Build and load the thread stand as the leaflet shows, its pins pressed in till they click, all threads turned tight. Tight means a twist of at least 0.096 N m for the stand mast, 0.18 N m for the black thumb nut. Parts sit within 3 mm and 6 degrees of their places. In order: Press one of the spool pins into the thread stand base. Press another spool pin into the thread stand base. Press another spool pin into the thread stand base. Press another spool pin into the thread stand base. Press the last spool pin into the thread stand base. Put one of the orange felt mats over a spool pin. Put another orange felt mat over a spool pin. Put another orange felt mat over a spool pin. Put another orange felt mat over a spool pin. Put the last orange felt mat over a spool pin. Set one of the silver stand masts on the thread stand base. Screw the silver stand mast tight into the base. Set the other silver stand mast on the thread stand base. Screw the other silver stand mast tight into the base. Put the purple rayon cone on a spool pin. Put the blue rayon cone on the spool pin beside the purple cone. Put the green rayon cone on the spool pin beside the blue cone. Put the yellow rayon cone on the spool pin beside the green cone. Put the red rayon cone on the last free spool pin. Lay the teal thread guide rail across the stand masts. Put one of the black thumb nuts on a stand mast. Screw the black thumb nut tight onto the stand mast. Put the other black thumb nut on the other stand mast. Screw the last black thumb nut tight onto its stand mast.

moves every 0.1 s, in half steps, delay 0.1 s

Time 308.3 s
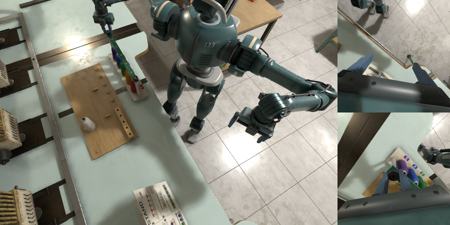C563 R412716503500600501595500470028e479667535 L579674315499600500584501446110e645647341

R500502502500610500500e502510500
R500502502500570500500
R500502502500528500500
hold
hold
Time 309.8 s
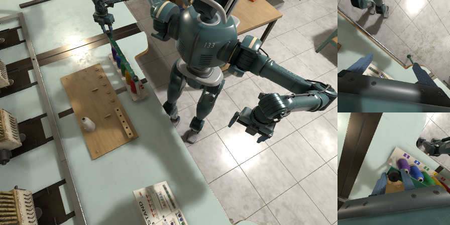C563 R412717504501600501599499490038e479666536 L579673315499600500584501446110e645647341

R500500500500384500500e500498500
R500500500500384500500
R500500498500382500500e500500500
R500500500500382500500
R500500500500384500500e500498500
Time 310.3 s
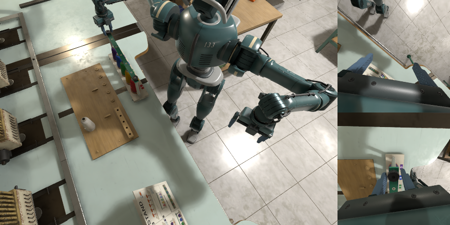C563 R412717503501600501559499581038e479665536 L579673315499600500584501446110e645647341

R500500500500384500500
R500500500500382500500e500498500
R500500500500382500500
R500500500500382502500e500494500
R500500500500384500500e500498500
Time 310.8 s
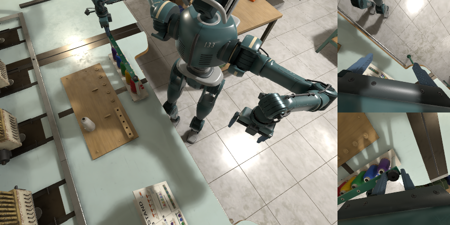C563 R412717503501600501470499595038e479664536 L579674315499600500584500446110e645647341

R500500500500382500500
R498500500500382500500e500496500
R500502500500384500500
R500500500500384500500e500496500
R500498500500384500500e500496500
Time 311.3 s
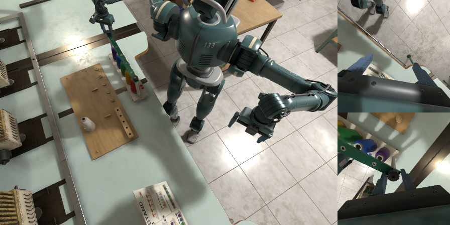C563 R412717503500600501401500512038e479662536 L579674315499600500584501446110e645647341

R500500500500382500500e500498500
R500500500500382500500e500498500
R500500500500382500500
R500500500500382500500e500498500
R500500500500384500500
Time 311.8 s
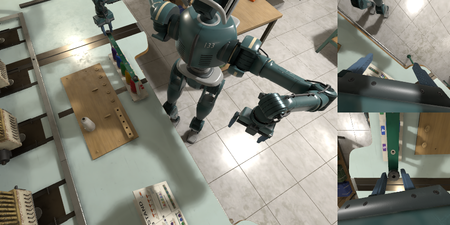C563 R412717503500600501440500420038e479661536 L579674315499600500584501446110e644647341

R500500500500384500500e498502498
R500500500502382500500
R500502500502390500500e500500500
R500500500500430500500
R500500500500472500500
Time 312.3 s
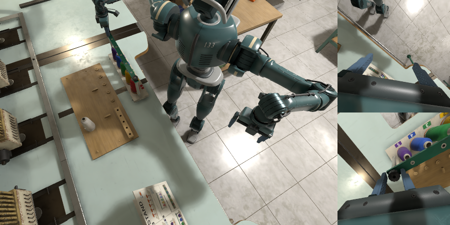C563 R412717503500600501527501404038e479661536 L579674315499600500584500446110e645647341

hold
R500500500500500500493
hold
hold
R500500500500500500493
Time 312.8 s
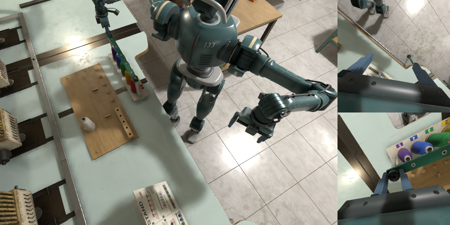C563 R412717503500600501529501404031e479661536 L579674315499600500584501446110e645647341

hold
hold
R500500502500508500500
R500500502500546500493
R500500502500590500504e500500500
R500500502500614500500e500504500
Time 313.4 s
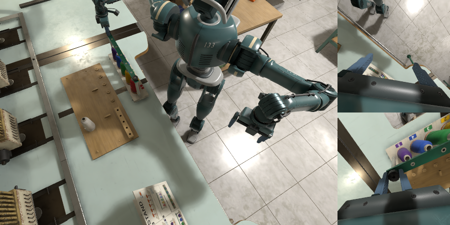C563 R412717503500600501518501402029e479661536 L579674315499600500584501446110e645647341

R500500502500618500500e500506500
R500500502500618500500e502508500
R500500502500618500500
R500500502500618500500e500502500
R500500502500618500500
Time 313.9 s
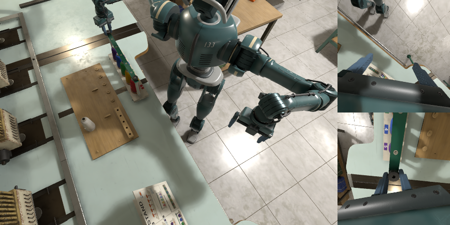C563 R412717503500600501425501433029e479662536 L579673315499600500584500446110e645646341

R500500502500618500500e500504500
R500500502500618500500
R500500502500618500500e500504500
R500500502500618502500e502508500
R500500502500618502500
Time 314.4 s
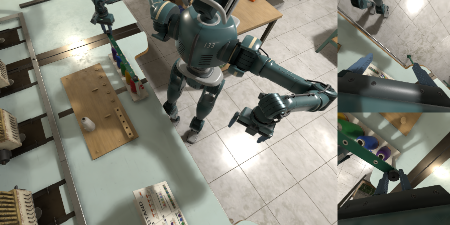C563 R412717503501600501405500531029e479662536 L579674315499600500584501446110e644647341

R500500502500618500500e500502500
R500500502500618500500e500504500
R500500502500618500500e502510500
R500500502500618500500
R500500502500618500500e500502500
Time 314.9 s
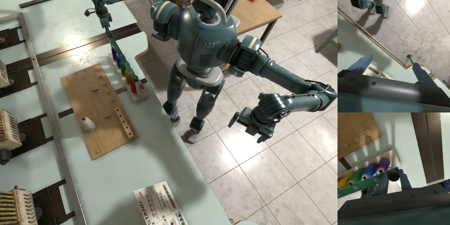C563 R412717503501600501490499599029e479664536 L579673315499600500584501446110e645647341

R500500502502616500500e500508500
R500500502502616500500
R500500502500618500500e502506500
R500500502500618500500
R500500502502618500500e500506500
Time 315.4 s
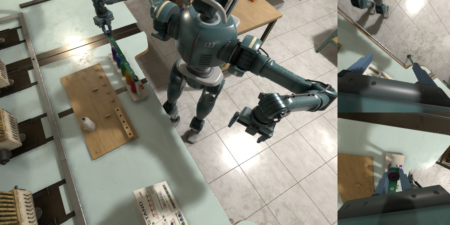C563 R412717503501600500581499559029e479665536 L579674315499600500584501446110e645647341

R500500502502618500500
R500500502500618500500e502510500
R500500502500618500500
R500500502500618500500e502508500
R500500502500608500500
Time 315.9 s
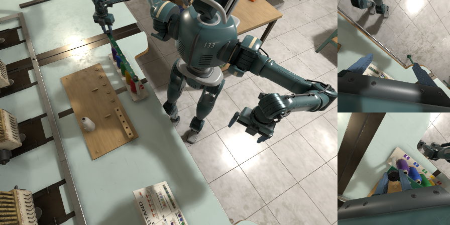C563 R412717503500600501595500470029e479667536 L579674315499600500584501446110e645647341

R500500502500572500500e502508500
hold
hold
hold
R500500502500500500510
